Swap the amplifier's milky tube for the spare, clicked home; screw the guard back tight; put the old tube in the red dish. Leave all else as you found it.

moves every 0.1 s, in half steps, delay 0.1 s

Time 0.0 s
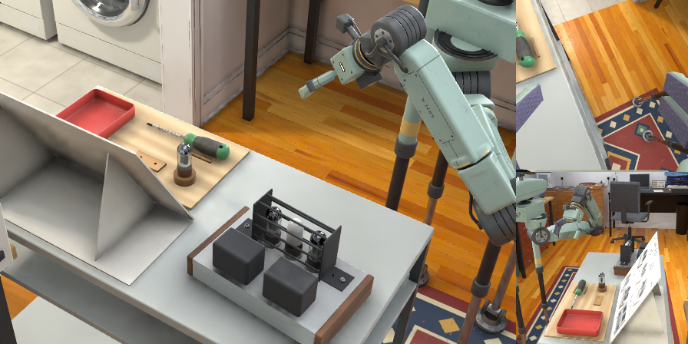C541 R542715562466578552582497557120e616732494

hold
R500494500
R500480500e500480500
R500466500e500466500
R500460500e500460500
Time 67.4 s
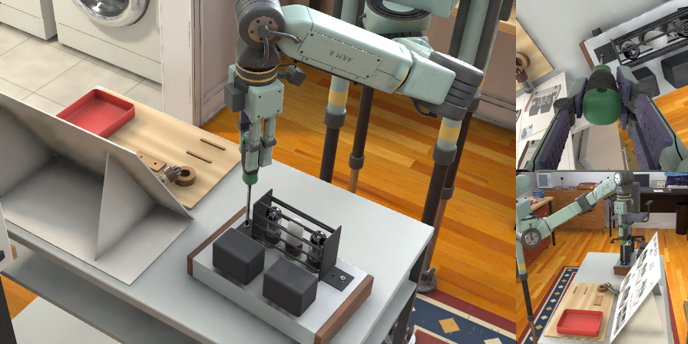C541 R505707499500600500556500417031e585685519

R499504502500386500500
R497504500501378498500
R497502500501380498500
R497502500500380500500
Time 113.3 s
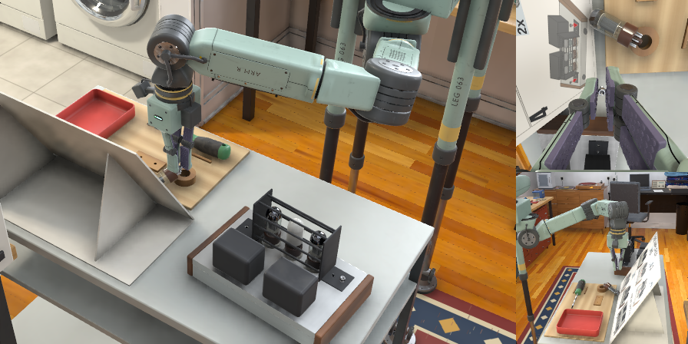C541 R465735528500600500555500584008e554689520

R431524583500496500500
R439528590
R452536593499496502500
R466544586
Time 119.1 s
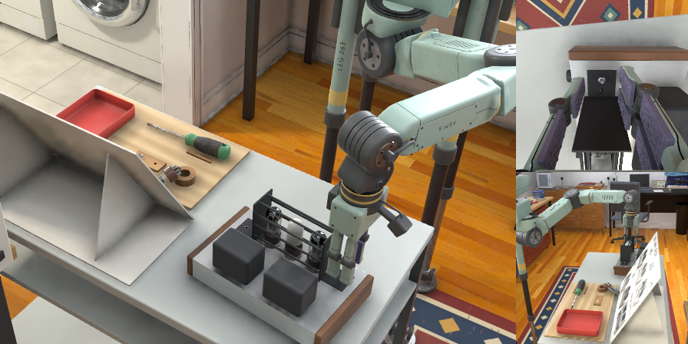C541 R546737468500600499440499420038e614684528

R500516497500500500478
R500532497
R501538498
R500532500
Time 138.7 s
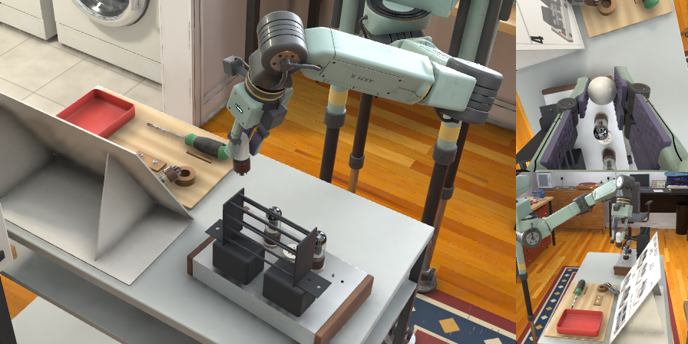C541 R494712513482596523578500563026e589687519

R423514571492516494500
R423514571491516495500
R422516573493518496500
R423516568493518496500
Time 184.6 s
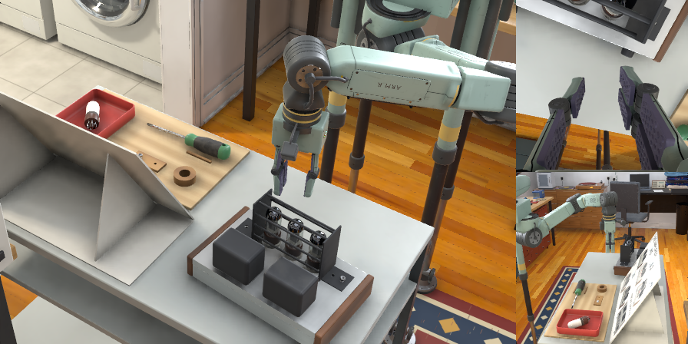C541 R518733514500600499411501546038e608691523

R406510564502566501500
R410510560502564501500
R408510561500564500500e402516477
R406510561500566500500
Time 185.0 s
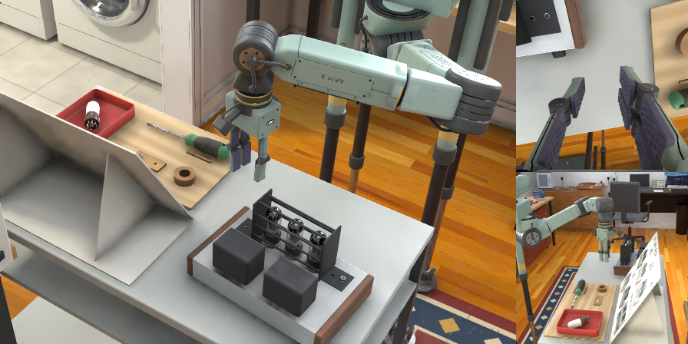C541 R498736528501600500444501583038e588693517

R404510560502566501500
R407508557502564501500
R407508557499564502500
R405508559499566502500
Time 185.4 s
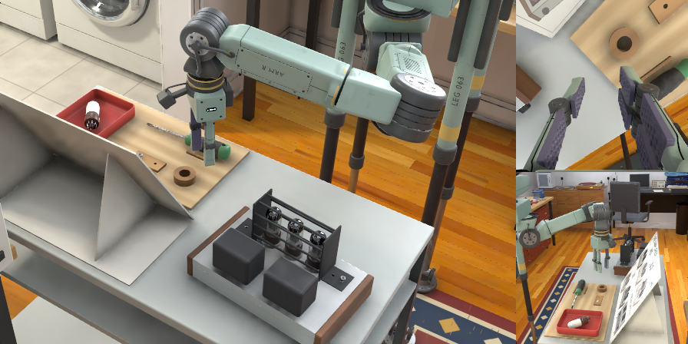C541 R480737539501600500483500599038e565695516

R404508557500566503500
R405508553502564501500
R409514548500560500500
R415524544499556502500
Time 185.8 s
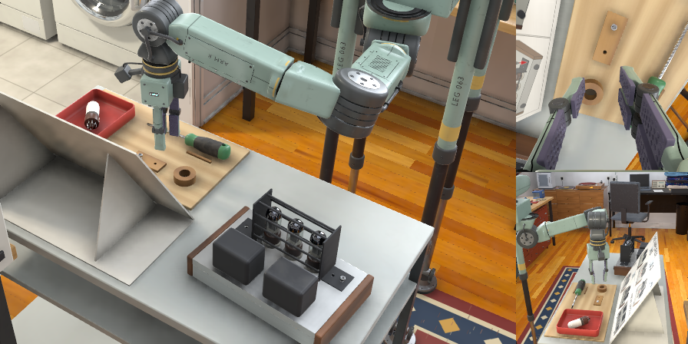C541 R457740552501600500537499593038e542697522

R435532534500544503500
R463538519500524503500
R485530505500510503500
R496514499
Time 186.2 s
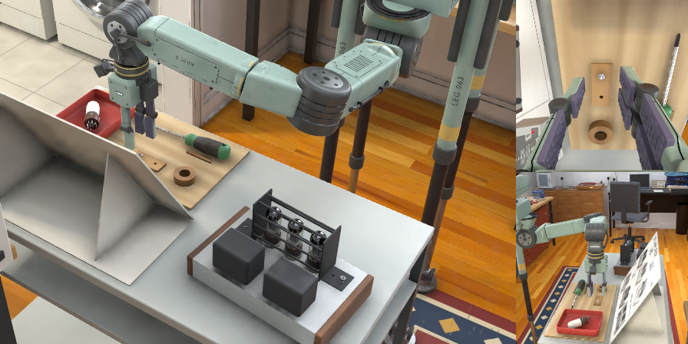C541 R450747556501600500552500585038e533701525

R498504499
hold
hold
R501516498500500500478
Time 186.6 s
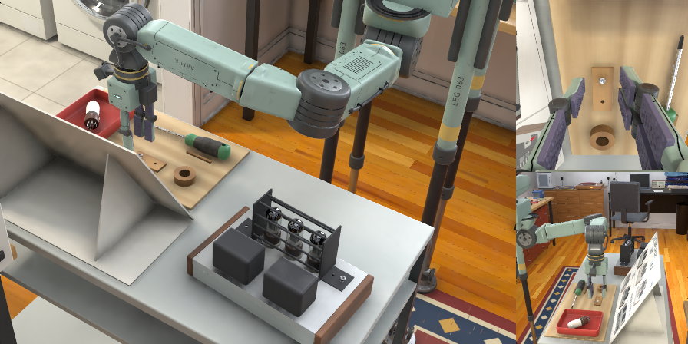C541 R449747555500600500552500585038e533701525

R502532501
R502536501
R500532500
R500518500
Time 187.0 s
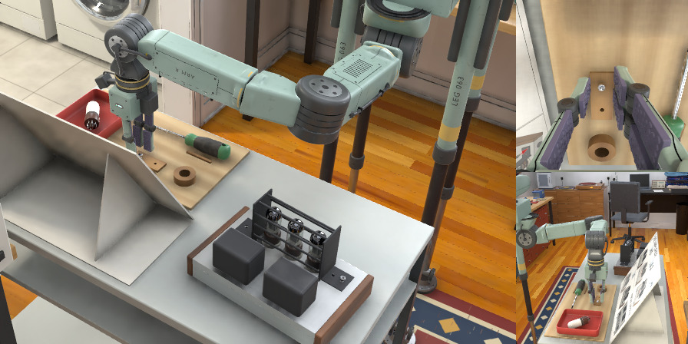C541 R450755556500600500552500585016e534705524

hold
R501500498
R501500498500500500490
R500500500
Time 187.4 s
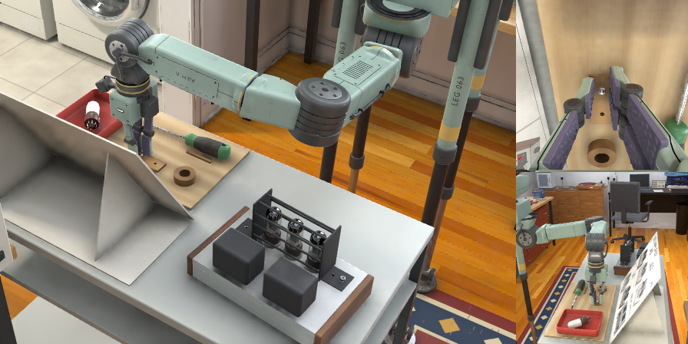C541 R450755555500600500552500585016e534705524

hold
hold
hold
hold
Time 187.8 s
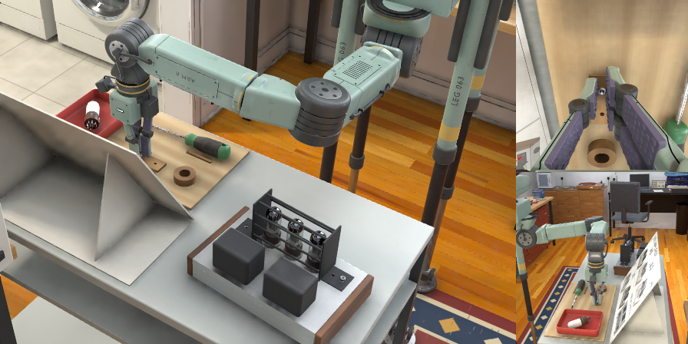C541 R450755556500600500552500585008e534705524

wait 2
R500490500e500502500
R500478500
R503468497
R506462492
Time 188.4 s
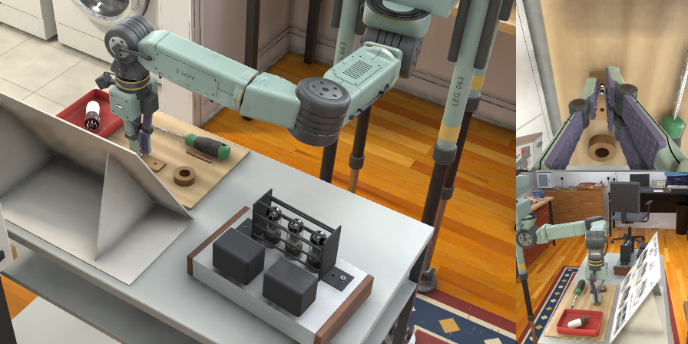C541 R450749555500600500552500585008e534704525

R519454477
R537444460500502500500e543450490
R551446443e564448484
R561456434500502500500
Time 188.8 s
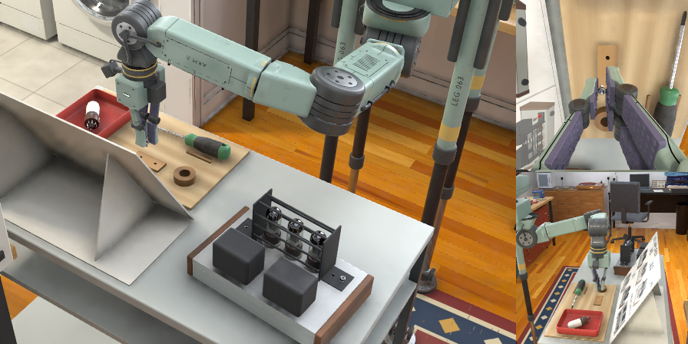C541 R457740548500600500553500585008e542695522

R567468428500504500500
R569478425
R571488426500504497500
R572494425500504497500
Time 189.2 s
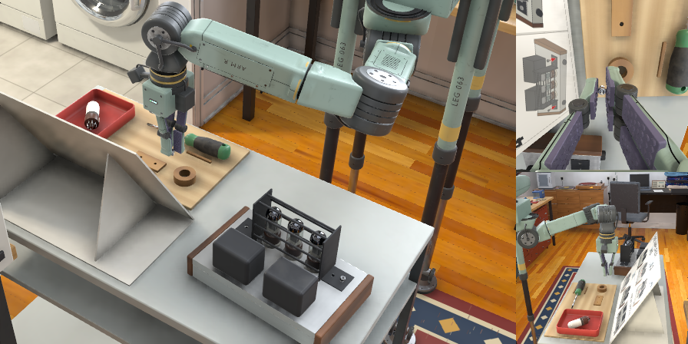C541 R472734532500600500555500583008e559694517

R571502426500504500500e580486492
R572508425500504500500e582484496
R571508426
R569512428498502499500
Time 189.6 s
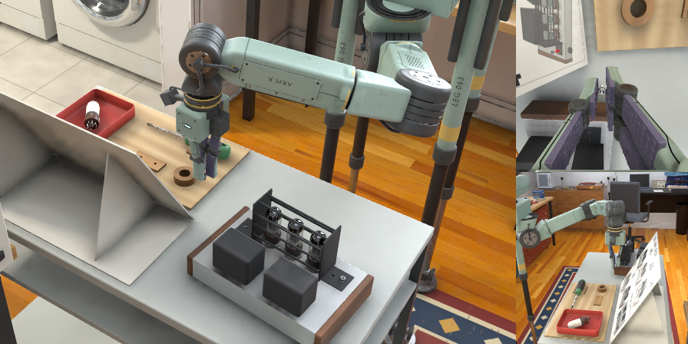C541 R488735515499600500557500582008e577693516

R568516429498504499500
R566516435
R553514448501502498500
R536510465
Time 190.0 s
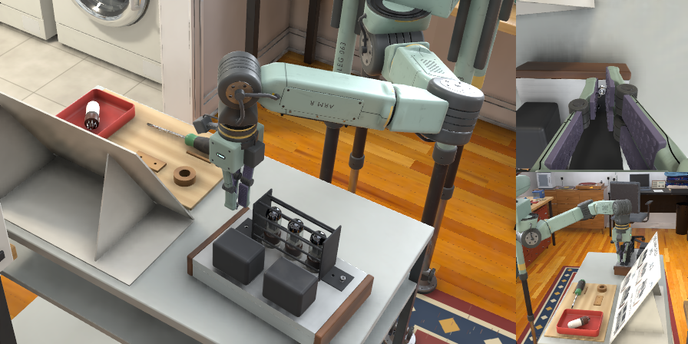C541 R502739501500600500559500581008e589696516

R517506480
hold
hold
hold
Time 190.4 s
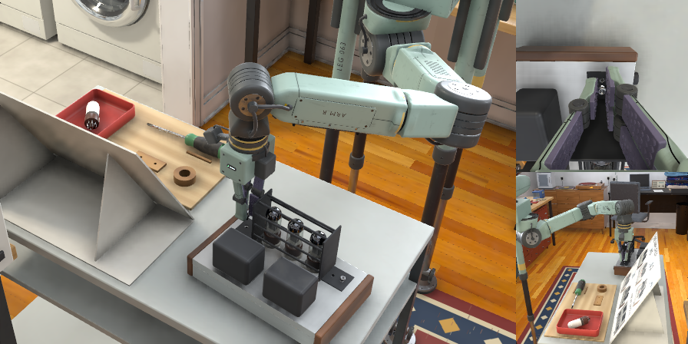C541 R504739499500600500559500581008e590697516

R500510500
R500518500
R500520500
R500516500
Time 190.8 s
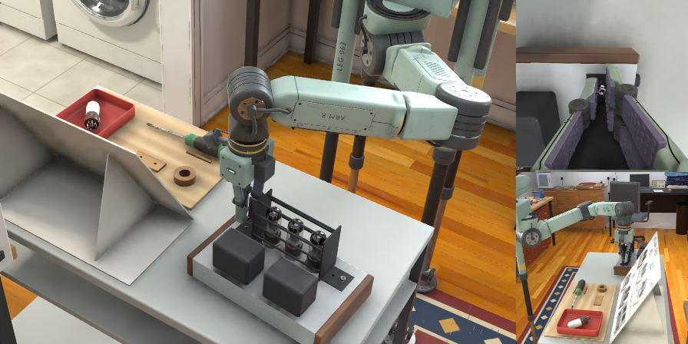C541 R504742499500600500559500581008e591698516

R500514500499502502500
R499512502
R502508501500500500500
R500502500
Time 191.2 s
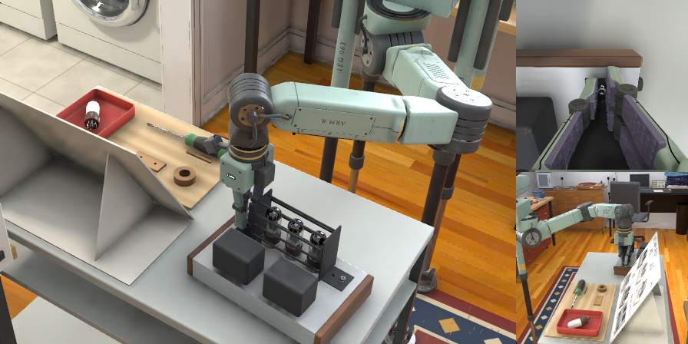C541 R504745499500600500560500580008e591700515

hold
hold
R500498500500500500510
hold
hold
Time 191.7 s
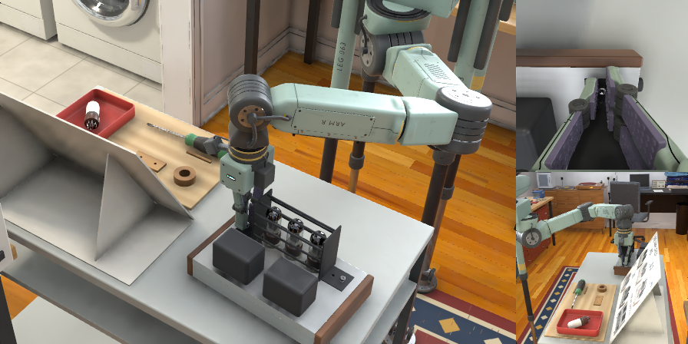C541 R504745499500600500560500580011e591700515

hold
R500492500
R500478500
R497462513
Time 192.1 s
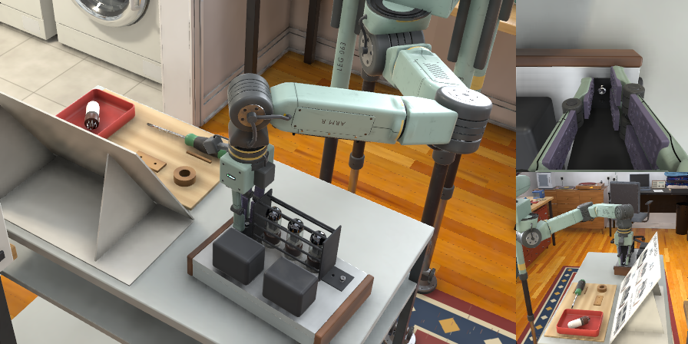C541 R504744499500600500560500580018e591698516

R491456532502498504500
R483458557503498505528
R477464583505496507500
R471472599506496508500
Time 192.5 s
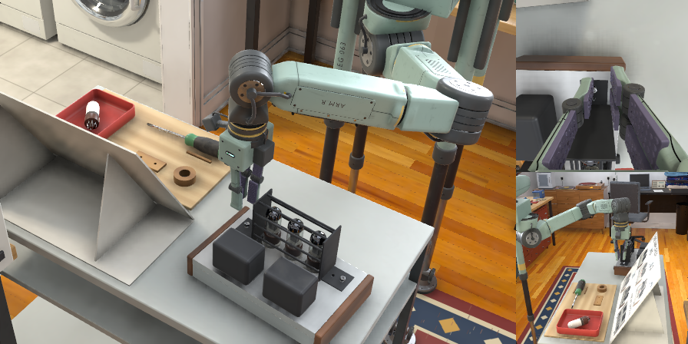C541 R500734511496600502558501581022e590694517

R470482603508496509500
R470488603509496511500
R469492605509496511500
R469496605508496509500
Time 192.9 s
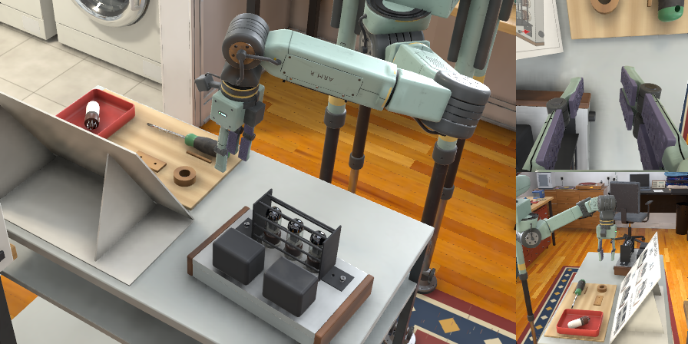C541 R494730533489599506555501583046e587692517

R469500605508496509500
R470508603508496509500
R472520594508496509500
R478530576506496508500
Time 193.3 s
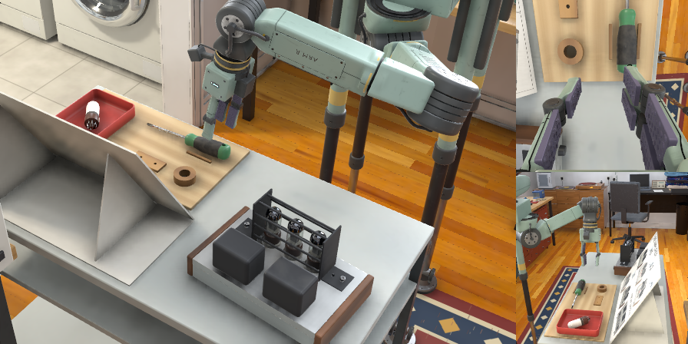C541 R488731553483598510553501585046e581691517

R485536548505498507500
R493528520
R498514506
R499504502
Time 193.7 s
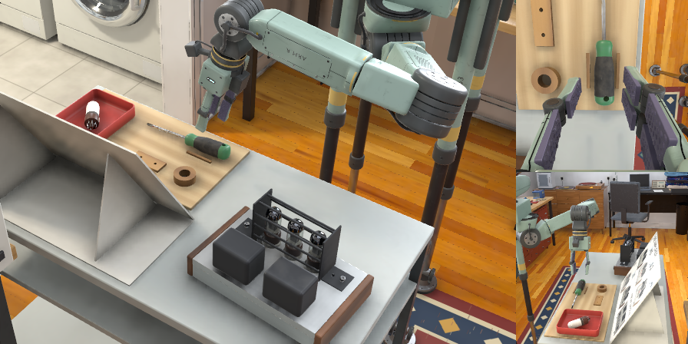C541 R486738562479597512552501585046e579693516

hold
hold
R500518500
R503536500500498500500
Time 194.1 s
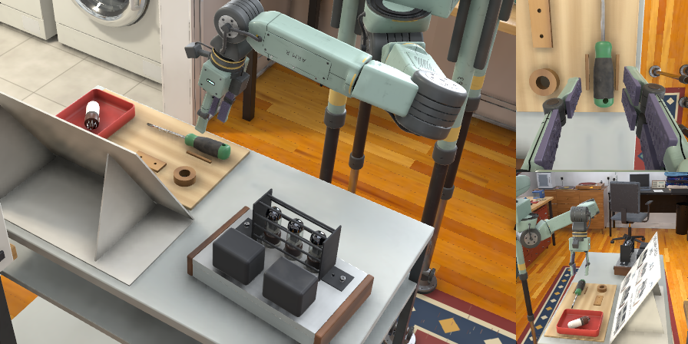C541 R485740562479597512552500586046e579693516

R503554500
R503564500500498500500
R502556501
R502540501
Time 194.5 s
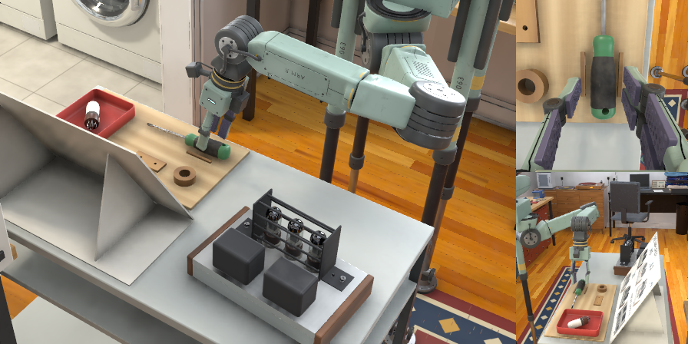C541 R486751562479597512551500586046e579698514

R500520500
hold
hold
R500500500500500500473
hold
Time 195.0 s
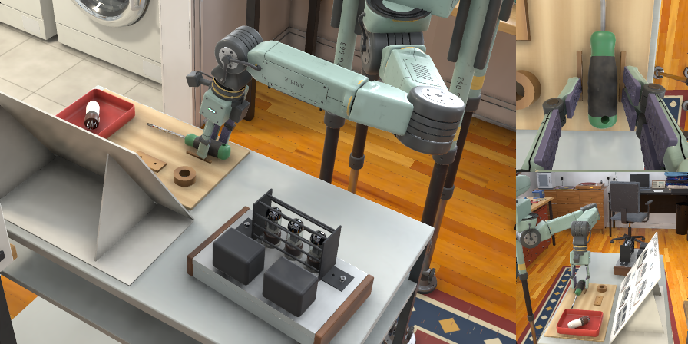C541 R486754562479597512551500586046e579699514

hold
hold
hold
hold
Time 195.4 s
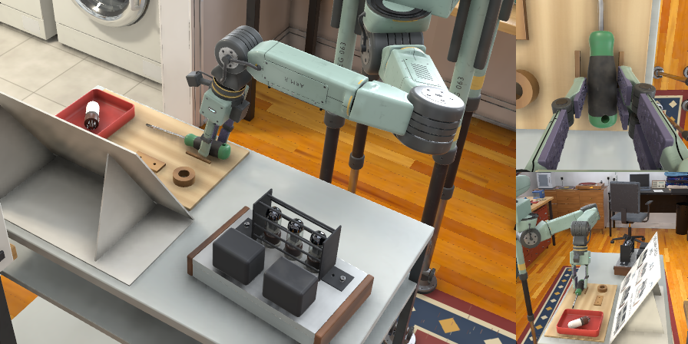C541 R486754562479597512551500586033e579699514

hold
hold
R500480503500498500500
R502460510500492497500
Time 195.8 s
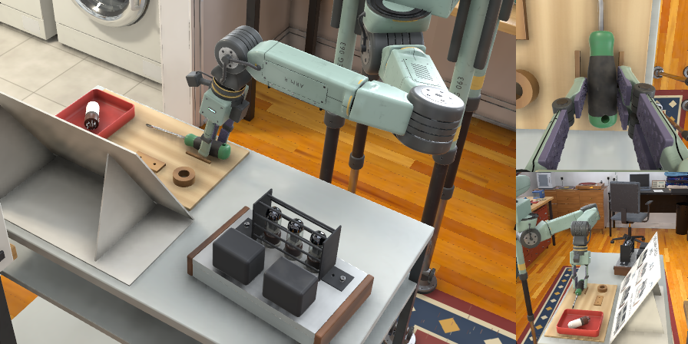C541 R486752562479597512550500586033e579699514

R505450528496476489500
R510450550494460479500e442432522
R511448573493444468500e403450525
R508448586496430462500e379464531
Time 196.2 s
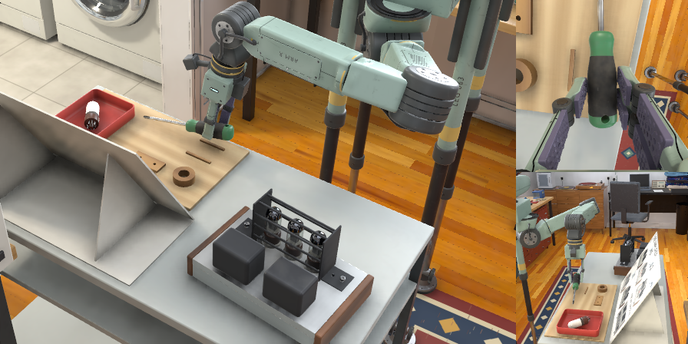C541 R488743570489599505530498595033e567687519

R496448588499424457500e370476539
R481446587505420454500e378470551
R461448577512416455500e393488548
R447450562518414457500e416508536
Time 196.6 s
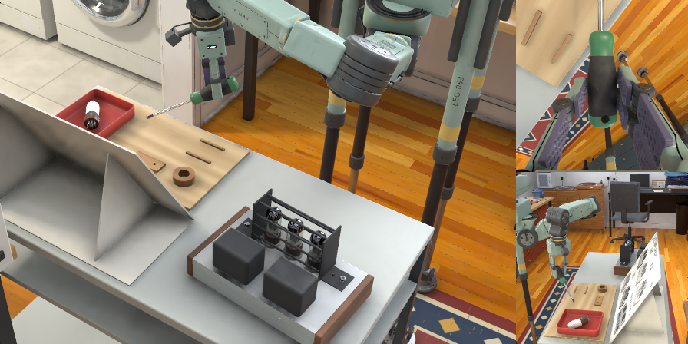C541 R484730590521597511464497593033e542681528

R435452545527412460500e441518523
R430456524533412465500
R431462501537412472500
R436468482542412478500
